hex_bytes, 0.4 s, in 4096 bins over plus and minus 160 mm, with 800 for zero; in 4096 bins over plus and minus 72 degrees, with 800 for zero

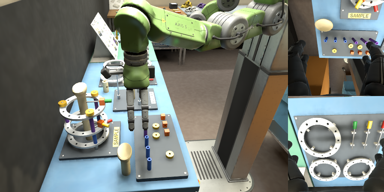R -6 464 1203, 1 100 -1, 8 -1 -100, 126, tips 18 -95 132, 18 95 133, -18 95 133, -18 -95 133. L -21 353 475, 0 100 0, -8 0 100, 126, tips 18 74 147, 18 -74 147, -18 -74 147, -18 74 147. Base. Camera 564, 0 54 84, 100 0 0

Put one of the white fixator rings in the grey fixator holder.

77856AA5C8008008000008008008008008008008008008008008008008018057FF800800800000800800800800800800800800800800800800800800800
